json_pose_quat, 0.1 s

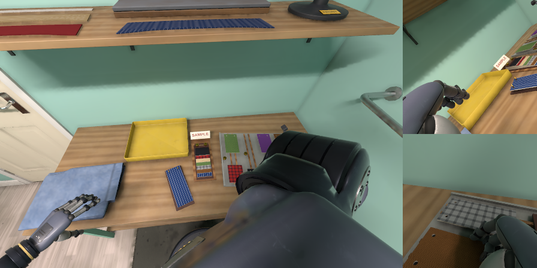R 156 -770 24, 41 -38 -83, -68 -74 0, 50, tips 16 3 125, 15 92 126, 6 44 70, -10 40 62, -21 40 55. L 452 177 190, 18 -46 -87, -30 81 -50, 96, tips 15 12 123, 21 -106 124, 4 -106 125, -13 -107 122, -28 -104 102. Base. Head -42 52. Camera 106 -50 795, 46 -41 -79, -67 -74 0
{"right": {"position": [0.156, -0.770, 0.024], "rotation": [0.107, 0.890, -0.348, 0.275], "gripper": 0.050, "thumb": [0.016, 0.003, 0.125], "index": [0.015, 0.092, 0.126], "middle": [0.006, 0.044, 0.070], "ring": [-0.010, 0.040, 0.062], "little": [-0.021, 0.040, 0.055]}, "left": {"position": [0.452, 0.177, 0.190], "rotation": [0.048, -0.173, 0.951, -0.252], "gripper": 0.096, "thumb": [0.015, 0.012, 0.123], "index": [0.021, -0.106, 0.124], "middle": [0.004, -0.106, 0.125], "ring": [-0.013, -0.107, 0.122], "little": [-0.028, -0.104, 0.102]}, "base": [0.000, 0.000, 0.000], "head": [-0.735, 0.906]}

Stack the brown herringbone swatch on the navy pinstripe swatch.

{"right": {"position": [0.160, -0.759, 0.048], "rotation": [0.106, 0.892, -0.344, 0.275], "gripper": 0.035, "thumb": [0.017, 0.030, 0.123], "index": [0.017, 0.064, 0.125], "middle": [0.006, 0.044, 0.067], "ring": [-0.010, 0.040, 0.059], "little": [-0.020, 0.040, 0.054]}, "left": {"position": [0.451, 0.176, 0.190], "ring": [-0.012, -0.106, 0.122]}}
